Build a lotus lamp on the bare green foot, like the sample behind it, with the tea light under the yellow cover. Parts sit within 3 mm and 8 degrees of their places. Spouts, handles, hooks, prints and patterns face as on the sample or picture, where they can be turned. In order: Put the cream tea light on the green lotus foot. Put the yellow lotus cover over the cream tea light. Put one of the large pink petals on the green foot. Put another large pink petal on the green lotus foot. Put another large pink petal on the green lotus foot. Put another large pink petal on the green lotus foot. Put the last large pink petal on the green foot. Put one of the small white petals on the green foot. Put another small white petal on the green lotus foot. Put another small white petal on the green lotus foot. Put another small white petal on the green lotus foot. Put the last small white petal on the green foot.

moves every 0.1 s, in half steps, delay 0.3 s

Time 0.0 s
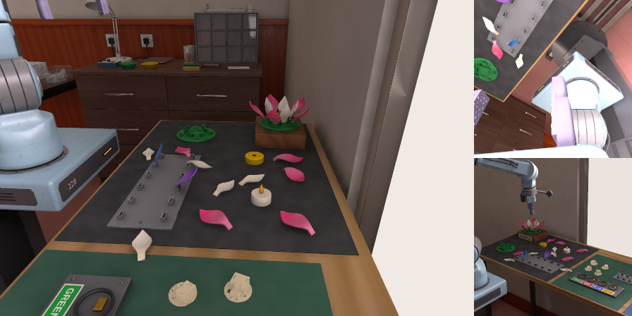C526 R435506367509600500432506427072e371438421

hold
R504504500499498498500
R513510499496496498500
R528522496494490494500
R543536494491484489500
R560550494486480485500
R571558493484476482500
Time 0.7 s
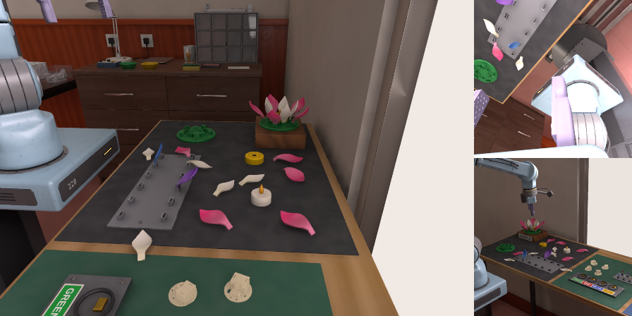C526 R437507367511599498434506425072e372438420

R578562494485474479500
R580562493486472478472
R580562493485472476500
R580564493487472475500
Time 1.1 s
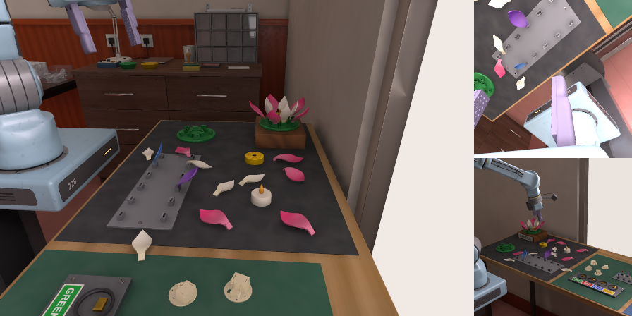C526 R451518365523597491447505415072e377438415

R580564495489472474500
R581562497490472476500
R575558496492476476500
R565550495494480478500
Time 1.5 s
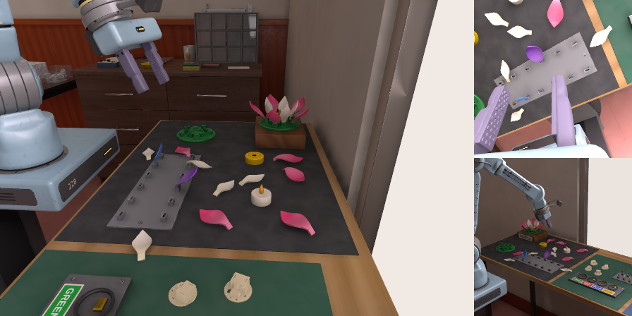C526 R468532364541591489467504406044e388439405

R558546495495480480500
R562548497495478480500
R565550495496478479500
R566548497498478478500
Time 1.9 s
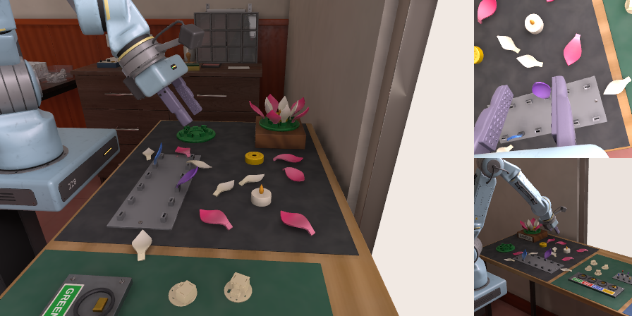C526 R483544363556582492484502401044e399444390

R564546498500478477500e518596369
R560544498500480477500
R557544497501480478500
R553542498501482483500
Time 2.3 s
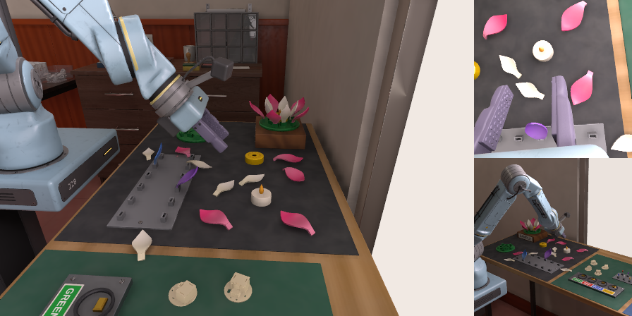C526 R497555363569573501500501400044e403458360

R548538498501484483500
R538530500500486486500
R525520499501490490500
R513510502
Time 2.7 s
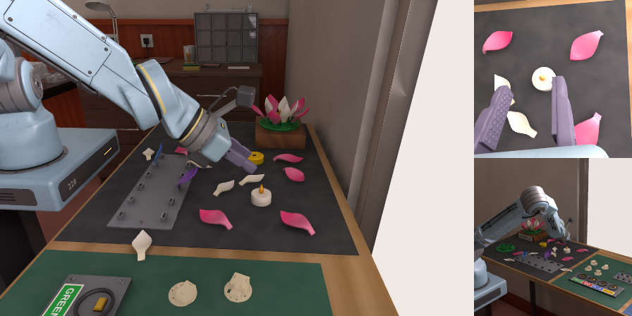C526 R509564362577562511514500401044e408479340

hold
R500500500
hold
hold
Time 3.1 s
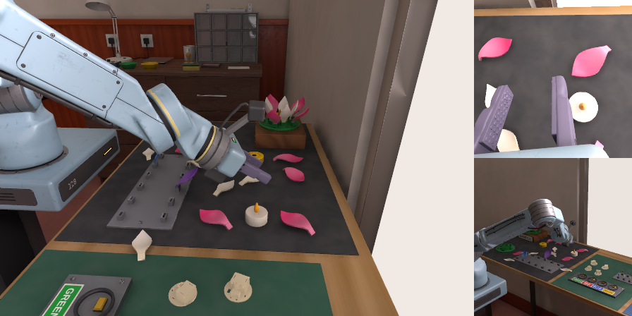C526 R514568362580557516520499402044e410491332

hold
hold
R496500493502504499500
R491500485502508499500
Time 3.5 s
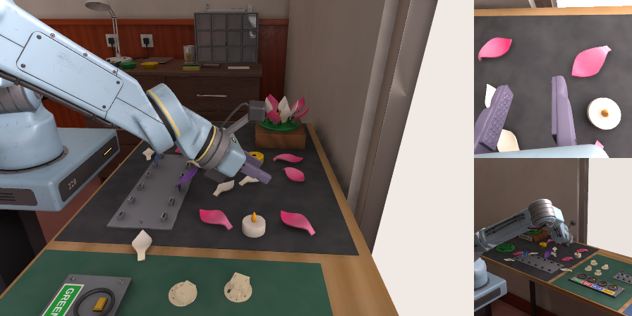C526 R514568362580557516520499402044e410491332

R485500472500516500500
R477500460498524501500
R469502446500532500500
R466504441500534500500
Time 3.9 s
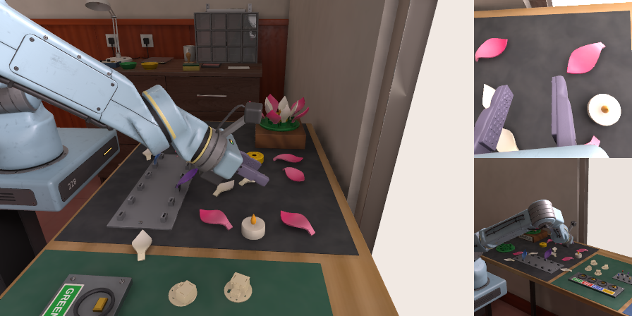C526 R512568360581557513515500401044e408492331

R470510444500532500500
R473514453500528500500
R481514465500522500500
R487512480500512500500
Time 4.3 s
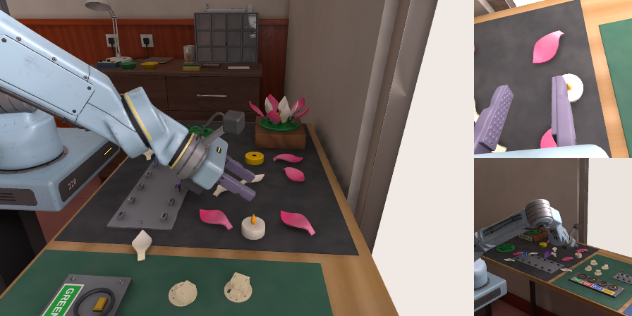C526 R506568349582557494492500400044e403490331

R495506492500506500500
R498502497
hold
hold
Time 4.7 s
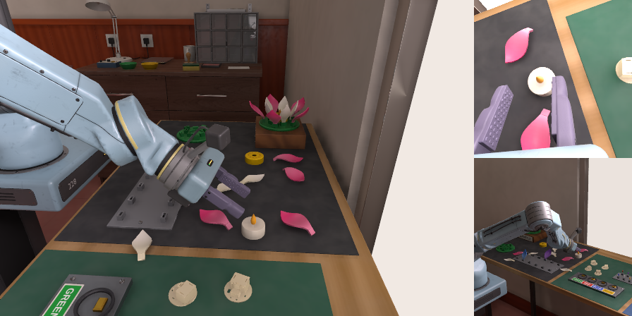C526 R502571342580557483479500402044e401491329

R508508497
R515516498
R521530496498498501500
R521536496
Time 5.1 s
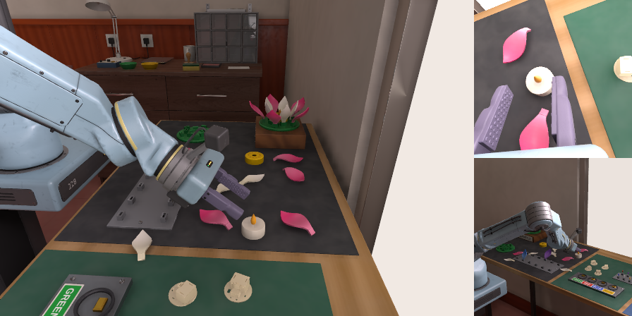C526 R502571342580557482478500402044e401491329

R515534498
R504522500
hold
R500502500
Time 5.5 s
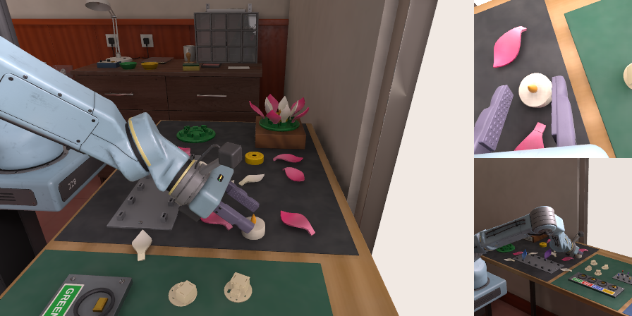C526 R506578341580557483479499402044e405497327

hold
R500500500500500500487
hold
hold
hold
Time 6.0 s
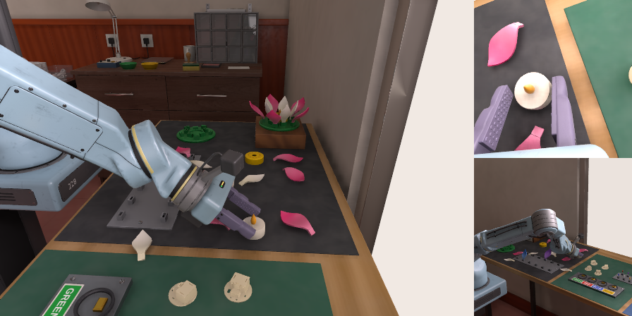C526 R507580341580557483479499402044e406500326

hold
R500500500500500500493
R500500500500500500504
hold
